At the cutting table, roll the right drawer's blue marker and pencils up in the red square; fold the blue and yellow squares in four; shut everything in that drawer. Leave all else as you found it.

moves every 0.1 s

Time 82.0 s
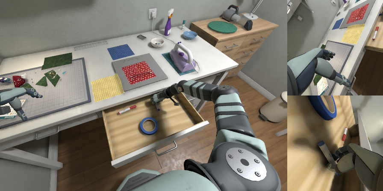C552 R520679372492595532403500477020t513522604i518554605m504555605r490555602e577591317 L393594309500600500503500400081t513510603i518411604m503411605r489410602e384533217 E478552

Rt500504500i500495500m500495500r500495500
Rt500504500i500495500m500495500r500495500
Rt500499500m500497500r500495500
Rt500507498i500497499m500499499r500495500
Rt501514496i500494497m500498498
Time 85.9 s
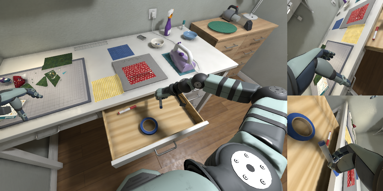C552 R523647357498594533400498502011t513526604i518550606m503550605r490546602e600577303 L393595309500600500503500400081t513510603i518411604m503411605r489410602e384533217 E478552

R489479514501516503500
R487483517501516503500
R486486521501516503500e486502513
R485487524502516503500e483503515
R484490526502515503500e479502517
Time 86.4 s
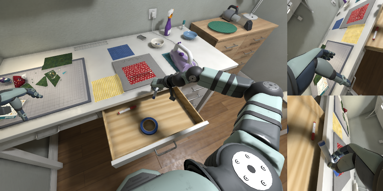C552 R517638366503594534405492531011t513526604i518550606m503550605r490546602e594576308 L393595309500600500503500400081t513510603i518411604m503411605r489410602e384533217 E478552

R484490528502515503500e476500518
R483493529501516503500e473501519
R483495529501516503500e473504518
R483497529502515503500
R483498530503516502500
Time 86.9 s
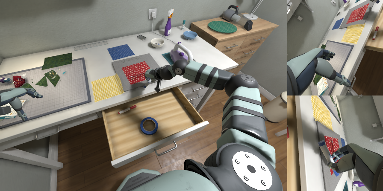C552 R507634384508594534420486559011t513526604i518550606m503550605r490546602e581577317 L393595309500600500503500400081t513510603i518411604m503411605r489410602e384533217 E478552

R483500531503516502500t500515495i498488495
R483501532504515503500
R483502533504515503500
R482503534503516502500
R482504534503515502500e450509509
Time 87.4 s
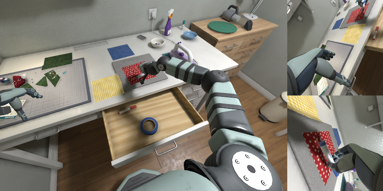C552 R498635402515592535441479578011t512526604i516550605m503550605r490545602e561579325 L393594309500600500503500400081t513510603i518411604m503411605r489410602e384533217 E478552

R482505533503514502500e448512505
R484509530502512502500
R487512525501509501500
R491511518501506500500
R493504513502504500500
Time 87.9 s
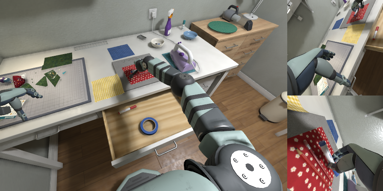C552 R490640417519592534458476588011t512526604i516550605m503550605r490545602e534584325 L393595309500600500503500400081t513510603i518411604m503411605r489410602e385533217 E478552

R495503510502503501500e449508485
R499506503500502500500e458507486
R503507496e477504491
hold
hold
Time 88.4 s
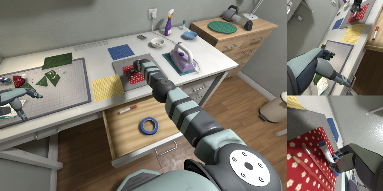C552 R488643420521592534461476589011t512526604i516550605m503550605r490545602e518586320 L393595309500600500503500400081t513510603i518411604m503411605r489410602e385533217 E478552

hold
hold
R502499497
R502501497
R502503497
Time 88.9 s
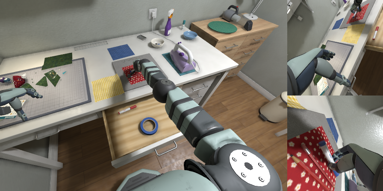C552 R488643421520592534461475589011t512526604i516550605m503550605r490545602e519586320 L393595309500600500503500400081t513510603i518411604m503411605r489410602e385533217 E478552

R502503497
R502503497
R502503497
R502503497
R502503497
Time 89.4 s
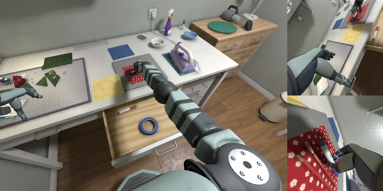C552 R488645421520592534461475589011t512526604i516550605m503550605r490545602e519588320 L393595309500600500503500400081t513510603i518411604m503411605r489410602e384533217 E478552

R502503497
R501504497
R502498497 Le500500503
hold
hold
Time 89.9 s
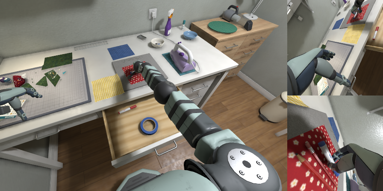C552 R488645421521592534461475589011t512526604i516550605m503550605r490545602e520589320 L393594309500600500503500400081t513510603i518411604m503411605r489410602e384533217 E478552

hold
Rt502516495i501489496m501497499r500499500
hold
Rt501510497i500493497m500498499
Rt500502500i499499500m499499500r500499500
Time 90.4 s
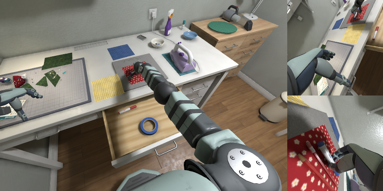C552 R488646421521592534461475589011t512526604i518550605m504550605r490546602e520589320 L393595309500600500503500400081t513510603i518411604m503411605r489410602e384533217 E478552

Rt499500500i499501500m499500500r500500499
Rt499499500i499501500m500501500r500501500
Rr500502500
Rt500499500i499501500m500502500r500502500
Rt500496500i500504500m500504500r500504500
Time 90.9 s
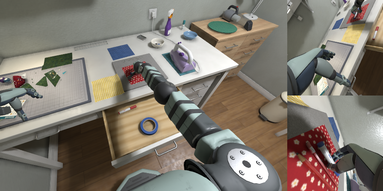C552 R488646421521592534461475589015t512523604i516552605m503551605r490547602e520589320 L393595309500600500503500400081t513510603i518411604m503411605r489410602e384533217 E478552

Rr500504500
hold
Ri500501500
hold
Rt501499500
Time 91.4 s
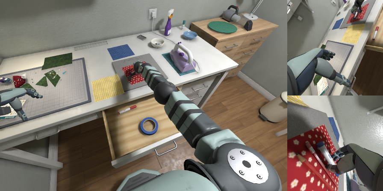C552 R488646421521592534461475589022t511520604i516555605m503555605r489551602e520589320 L393595309500600500503500400081t513510603i518411604m503411605r489410602e384533217 E478552

Rt501499500
Rt501499499
hold
hold
Rt500500501
Rt500501501
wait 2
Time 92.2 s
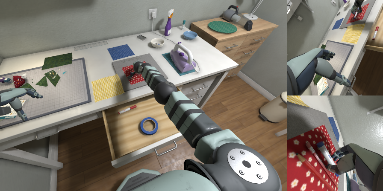C552 R488646421521592534461475589022t512520604i516555605m503555605r489551602e520589320 L393595309500600500503500400081t513510603i518411604m503411605r489410602e384533217 E478552

hold
hold
hold
R502489497t500499500i500502500m500502500r500502500e515499506
R502481496500499501500i501502500r500506500e530498510
R507478492501498503500t501500500r500506500e544499513
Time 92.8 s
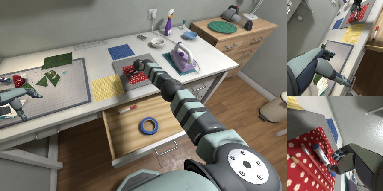C552 R488641420519592535461475588024t512520604i516557605m503556605r489554602e527589322 L393595309501600500503500400081t513510603i518411604m503411605r489410602e385533217 E478552

R509479487501497506500t501502500i501500500r500504500
R513483480502496508500
R514486473502494509500
R516490469503494509500t500502500i501499500m500499500r500499500
R517495467503494508500t500501500e552511488
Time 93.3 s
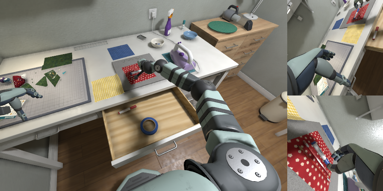C552 R495634408503592540458465584021t513523604i518556605m503556605r489557602e558591323 L393594309500600500503500400081t513510603i518411604m503411605r489410602e384533217 E478552

R519500466503495507500r500498500
R520502466503495507500t500506498i500496499m500498499r500499500
R520504465503495507500t500502500i500498500m500498500r500498500
R521506464503496506500t500506499i500496499m500498499r500499500
R522507463503496506500t500497501i500501500m500500501e538502476
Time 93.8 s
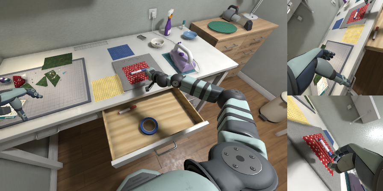C552 R506636390489589544456456578014t513527604i518553605m503554605r490554602e582593313 L393595309500600500503500400081t513510603i518411604m503411605r489410602e384533217 E478552

R523508463503496506500t500499500i500501500r500499500e536501474
R524508463503496506500t501507498i499496499m500498499r500498500e534496474
R524509463503495506500t500499501i500501501m500499500r500499500e531493474
R524509464503495506500t500501501i500498501m500497500r500498500e527494474
R523509465503496506500t500503500i500499500m500498500
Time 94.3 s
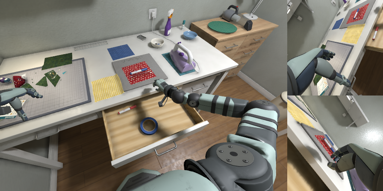C552 R518641371476585547456447572013t513527604i518553606m503553605r490553602e600591299 L393594309500600500503500400081t513510603i518411604m503411605r489410602e384533217 E478552

R524510465504497506500t500499500i500499500m500499500r500499500
R524509466505497506500t500501500i500499500r500498500
R525509467506498505500t500508497i500494498m501497499r500497500
R527510468506499505500t500499500i500499500m501500500r500499500
R528511469507500505500t500501500i500497500m500496500r500497500
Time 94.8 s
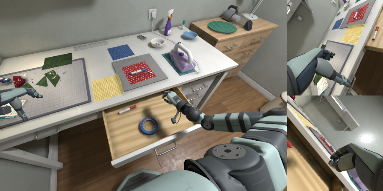C552 R531646353466577554459436566005t513531603i518548605m504551605r490550602e609587289 L393595309500600500503500400081t513510603i518411604m503411605r489410602e384533218 E478552

R529511469508500505500t500502500i500499500m500499500
R528511469508500504500t500497501i500501500m500500501r500499500
R527510468507500504500t500500501i500498500m500498500r500497500
R524509467507500504500t499501501i500497501m500496500r500495500
R520507465506500504500t500503501m500495500
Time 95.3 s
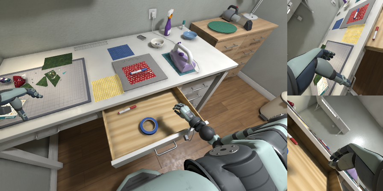C552 R545651337461567563465426557003t513531605i518546606m504547605r489545602e611589284 L393595309500600500503500400081t513510603i518411604m503411605r489410602e384533218 E478552

R516505465504500503500t500505500i500495500m500495500r500496500
R512503471t500505500i500496500m500495500
R509502477t501510497i500494498m500497499e503503491
R507501480t502522490i499486494m500494497e504502489
R507501480t505533481i498479490m501491495e505501487
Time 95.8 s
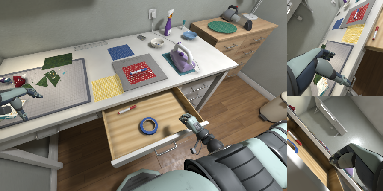C552 R551653323460565565466424555000t511538604i516543605m503542605r489542602e612592280 L393595309500600500503500400081t513510603i518411604m503411605r489410602e384533218 E478552

R507501479t504524488i499484493m501493497e506501483
R508501478500499500500t503514493i501489495m500496498e507499481
R509501477t501504498i501494498m498499499e506500481
R509502476t500499499i501498499m498501500e506499480
R511503472e506500475
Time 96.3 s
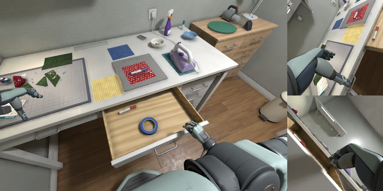C552 R555653312459564565466423555000t512537603i519543606m503543605r489542602e615591270 L393595309500600500503500400081t513510603i518411604m503411605r489410602e384533218 E478552

R513507468e505503471
R512517469
R510526475i499498500
R505531487m500499500
R501530497
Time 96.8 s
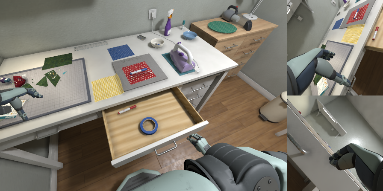C552 R560663301459564565466423554000t512537603i519543606m503543605r489542602e615598256 L393595310500600500503500400081t513510603i518411604m503411605r489410602e384533218 E478552

R499525504
R498518505
R498509503
hold
hold
hold
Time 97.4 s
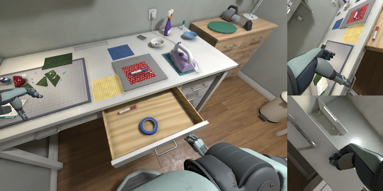C552 R559671302459564565466423555000t512536603i519543606m503542605r489542602e612605253 L393595310500600500503500400081t513510603i518411604m503411605r489410602e384533218 E478552

R498503502500501500500
R497507504
R497509505e496508494
R497509505
R497509506
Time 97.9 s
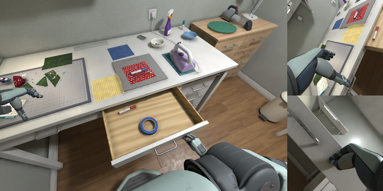C552 R558675304460564565467423555000t512536603i519543606m503541605r489542602e610608251 L393595310500600500503500400081t513510603i518411604m503411605r489410602e384533218 E478552

R498508507i500497499
R497505509
R496502512
R495501516i499498499
R493501519t500503499
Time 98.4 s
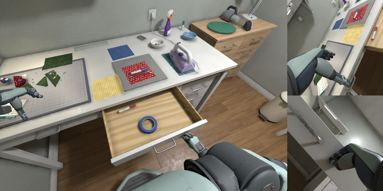C552 R556677309460564566467423555000t512535603i519542605m503538603r490540601e609610253 L393594310500600500503500400081t513510603i518411604m503411605r489410602e384533219 E478552

R493501521
R492501523e498502515
R491501525e497504517
R490501528e496504518
R490501529t501503499e496504518
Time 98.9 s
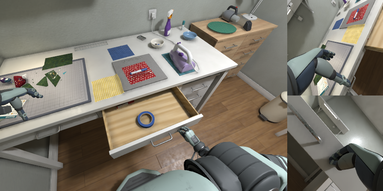C552 R552677318460564566467423555000t512535603i518542605m503538603r490540601e608612259 L393594310500600500503500400081t513510603i518411604m503411605r489410602e384533219 E478552

R490501530e495505518
R490501530e495504517
R490501530m499504502e494504517
R490501529e494504516
R490501529
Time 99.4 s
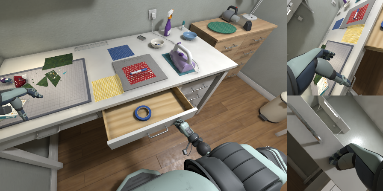C552 R547677330460564565467423554000t513535603i518542605m503538603r490540601e606614267 L393595310500600500503500400081t513510603i518411604m503411605r489410602e384533219 E478552

R490501530
R491500530
R491500530500501500500
R491500530
R491500530t500503499m499505502
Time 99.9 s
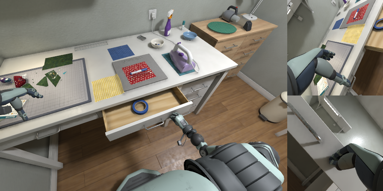C552 R542677342460564566467423554000t513535603i518542605m503537603r490539601e603616272 L393595310500600500503500400081t513510603i518411604m503411605r489410602e384533219 E478552

R491500530
R491500530e492506509
R492500530e492506508
R492500530
R492500530t501502499
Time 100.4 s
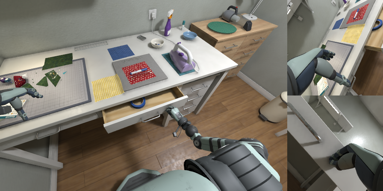C552 R538677355460564566467423554000t512535603i518542605m503538603r490539601e599619276 L393594310500600500503500400081t513510603i518411604m503411605r489410602e384533219 E478552

R492500530
R492500530i500499500
R492499530
R492499529
R493499527
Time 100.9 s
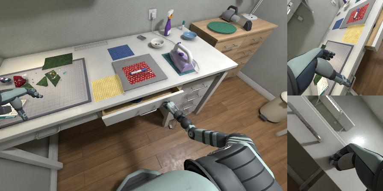C552 R533677367460564566466423554000t513534603i518542605m503537603r490539601e593622282 L393595310500600500503500400081t513510603i518411604m503411605r489410602e384533219 E478552

R494499525
R495499523
R495499521t500503499
R496499519
R497499516
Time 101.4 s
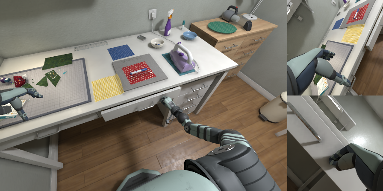C552 R530677375460564566466423554000t513534603i518542605m503537603r490539601e588624287 L393595310500600500503500400081t513510603i518411604m503411605r489410602e384533219 E478552

R498499514
R499499513
R500499510
R501499507499501500500
hold
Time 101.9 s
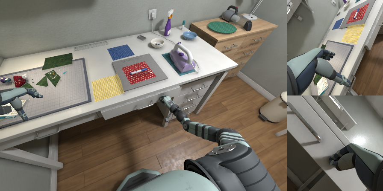C552 R529677377460564565467423555000t512534603i518542605m503537603r490539601e586625288 L393595310500600500503500400081t513510603i518411604m503411605r489410602e384533219 E478552

R502499506
hold
R502499508
R501499511
R501499512
R501499512500500500500
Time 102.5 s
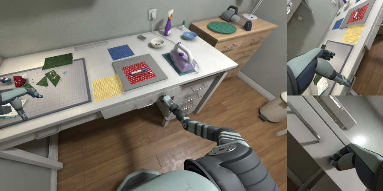C552 R528677379460564565466423555000t512534603i518542605m503537603r490539601e585625289 L393595310500600500503500400081t513510603i518411604m503411605r489410602e384533219 E478552

R501499512
R501499511
R501499510
R500499510
R500499510
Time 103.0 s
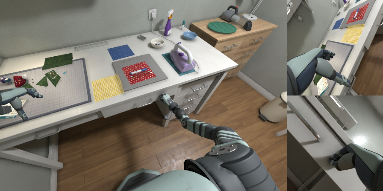C552 R528677381460564565466423555000t513534603i518542605m503537603r490539601e583625291 L393595310500600500503500400081t513510603i518411604m503411605r489410602e384533219 E478552

R500499510
R500499510
R500499511
R500499510
R500499510
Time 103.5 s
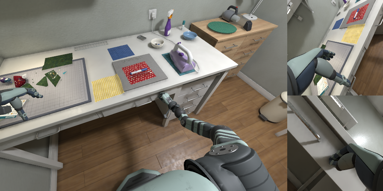C552 R527677383460564565466423555000t513534603i518542605m503537603r490539601e581626292 L393595310500600500503500400081t513510603i518411604m503411605r489410602e384533219 E478552

R500499510
R500499511
R500499510
R500499510
R500499511m499506503
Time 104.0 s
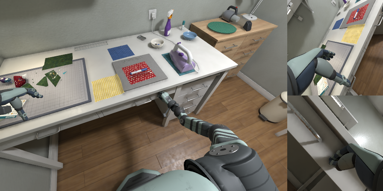C552 R526677386460564565466423555000t512534603i518541605m504536602r490538600e579626294 L393594310500600500503500400081t513510603i518411604m503411605r489410602e384533219 E478552

R499499513
R499499514
R501502501t501503499
hold
hold
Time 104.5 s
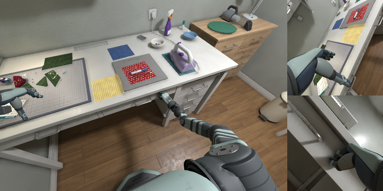C552 R526678384460564565467423555000t513534603i518542605m503537603r490540601e580626292 L393595310500600500503500400081t513510603i518411604m503411605r489410602e384533218 E478552

Rt500502499
hold
hold
R502499494 L505505501t500499500i500501500r500501500
R505498484 L510511502500499500500t500493502i500504501m500502500r500504500
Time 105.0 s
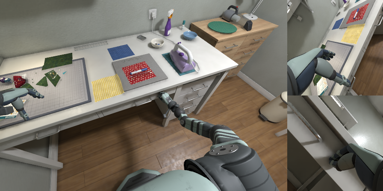C552 R527678382460564565467423555000t512534603i518542606m503541605r490542602e581625291 L394596310500600500503500400081t513510603i518412605m503411605r489410602e384533218 E478552

R508497473t500500499i500501500m499504501r500502500 L516517502500498500500t500499500i500501500m500501500r500501500
R508494467500499500500t501497500i500504500m500504500r500504500 L520520500500497500500t500497501i500503501m500505500r500504500
R503491468497499498500t501493501i501511502m500507501r500507500e525487488 L523524501500497500500t500498500i500503500m500505500r500504500
R496488474494499496500t501495501i501508501m501504501r500505500 L524527503500497500500t500495500i500505500m500505500r500505500
R488484479490499494500t500494501i500510501m501505501r500506500 L524529504500497500500t500495500i500505500m500505500r500505500
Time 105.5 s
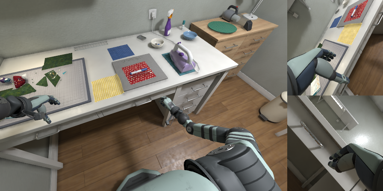C552 R528674369461568562464427558005t513529603i519546607m503548606r490548602e593619286 L404607311500600499508499400075t513504605i518417605m503416605r490416602e385534226 E478552

R482481482488498492500t500498501i500504500m501502500r500502500 L524529504500497500500t500491501i500505501m500503500r500506500
R477478482487498491500t500497500i500507499m500504499r500504500 L524528503500497500500t500478500i500513501m500508500r500505500
R474478481487498491500t500501500i500506500m500501499r500501500 L525528502501497500500t500498500i500503500m500502500r500502500
R472479481487499492500t500497500i500508499m500504499r500504500 L525528502501497500500t500500499i500502499m500504500r500503500
R471481481487499492500t500499500i500502499m500501500r500501500e498492510 L525528503500497500500t500500499i500499499m500503500r500505500
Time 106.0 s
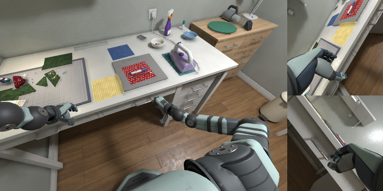C552 R516665358472586543453449572013t513527604i518553607m503551605r490552602e600607290 L417622313500600500514500401057t513494605i518425606m503422605r490422602e389535240 E478552

R470483480487499492500t500496500i500503499m500504500r500504500e493498511 L525529504500496500500t501483498i500508500m500507500r500506500
R469485480487499492500t500498500i499500499m500502500r500502500e487502515 L525529503500496500500t500499500i500502500m500502500r500502500
R467487480488500492500t500496501i499504500m500504501r500505500 L524528503500497500500t500501500i500504500m500504500r500503500
R466488479488500492500t500498501i500502500m500502500r500502500 L524527503500497500500t499503500i500504500m500505500r500505500
R464488478488499492500t500496501i500504500m500504500r500504500e462504532 L524528503500497500500t500498500e518519532
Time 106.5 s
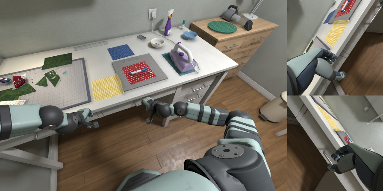C552 R498657346486597519446476580022t512522605i518557606m503556605r490557602e591608299 L432639316500600499520500402045t513489604i518432605m504430605r490430602e398540259 E478552

R464489478488499492500t500499500i500501500m500501500r500501500e451499539 L523527503501497500500t500496500i500505500m500505500r500505500
R465492479489500492500t500497500i500504500m500504500r500504500e442499537 L521525502501497500500t500496500i500505500m500505500r500505500
R468493481490500492500t500500499i500501500m500501500r500501500e439497531 L519522502500497500500t500496500i500505500m500505500r500505500
R473494483491500493500t500497500i500503500m500504500r500504500e447491525 L517518501m500505500r500505500
R479495487493500495500i500502500e460487519 L513514501500499500500t500490498i500506499m500503499
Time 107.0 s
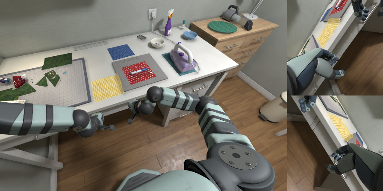C552 R481653336498600502443497582028t512519604i518560606m503560605r489561602e564607316 L442652317500600500525500403033t513484604i518438605m504437605r490437602e409550273 E478552

R489498492496500497500t500497500r500502500e477491510 L507507500t500501500i500501500m500501500r500501500
R497499496e491496504 L503502499t500501500i500499500m500501500r500501500
hold
hold
R500500499
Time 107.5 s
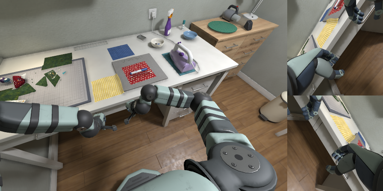C552 R479652335500600500443500582032t512517604i518561606m503562605r489562602e558604319 L443653317500600500525500403032t513483604i518438605m504438605r490438602e411551275 E478552

hold
L499499499
L499499499
hold
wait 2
R500495499e499496500 L500496499e500497500
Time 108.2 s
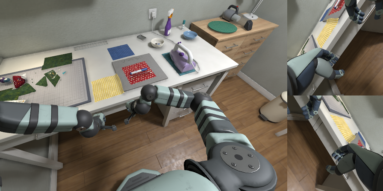C552 R479653335500600500443500582032t512517604i518561606m503562605r489562602e558604318 L443653317500600500525500403032t513483604i518438605m504438605r490438602e411551274 E478552

R500487499e499489500 L500488499e500489500
R500479498e499481500 L500480499e500482500
R500474498e498476501 L500474498e500477499
R500474498e498476501 L500474498e500477499
R500476499e499478500 L500477499e500479500
